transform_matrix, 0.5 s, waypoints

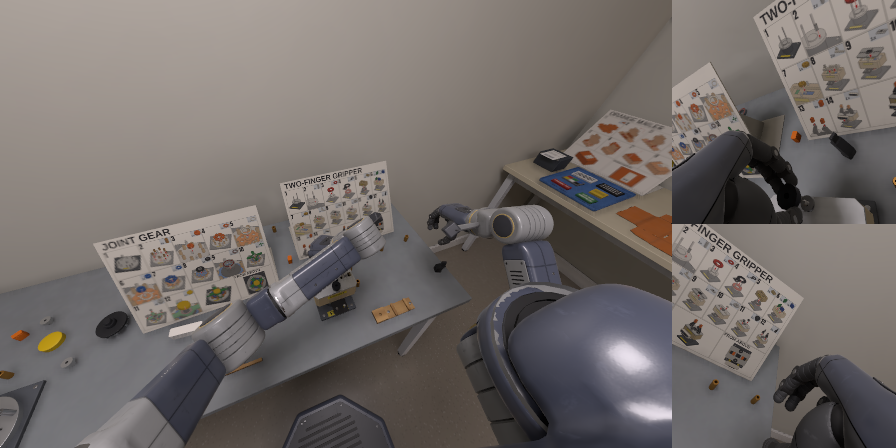R 405 -443 252, 17 -2 -99, 97 -17 17, 35, tips 15 22 124, 24 72 126, 6 72 125, -10 40 66, -21 39 60. L 472 -139 173, 0 0 -100, -85 -52 0, 18, tips 15 -29 124, 24 -62 125, 6 -63 125, -10 -43 56, -22 -42 51. Base. Head -20 46. Camera 109 -30 725, 65 -24 -72, -34 -94 0
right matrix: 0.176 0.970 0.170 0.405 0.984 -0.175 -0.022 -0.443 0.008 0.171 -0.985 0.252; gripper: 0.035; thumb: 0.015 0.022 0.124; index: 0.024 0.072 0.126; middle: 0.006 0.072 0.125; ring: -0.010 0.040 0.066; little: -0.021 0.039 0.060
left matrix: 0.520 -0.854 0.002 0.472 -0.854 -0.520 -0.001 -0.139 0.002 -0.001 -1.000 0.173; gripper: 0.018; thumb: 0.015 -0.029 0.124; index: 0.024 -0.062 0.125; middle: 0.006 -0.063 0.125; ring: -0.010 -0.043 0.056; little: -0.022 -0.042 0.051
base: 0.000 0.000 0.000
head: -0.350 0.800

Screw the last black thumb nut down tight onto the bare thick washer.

right matrix: 0.176 0.970 0.170 0.405 0.984 -0.174 -0.023 -0.443 0.007 0.171 -0.985 0.252; gripper: 0.036; thumb: 0.015 0.022 0.125; little: -0.021 0.040 0.059
left matrix: 0.553 -0.833 0.004 0.472 -0.833 -0.553 -0.008 -0.139 0.009 0.001 -1.000 0.154; gripper: 0.003; thumb: 0.016 -0.041 0.121; index: 0.023 -0.054 0.123; middle: 0.006 -0.058 0.123; ring: -0.010 -0.042 0.056; little: -0.021 -0.042 0.051
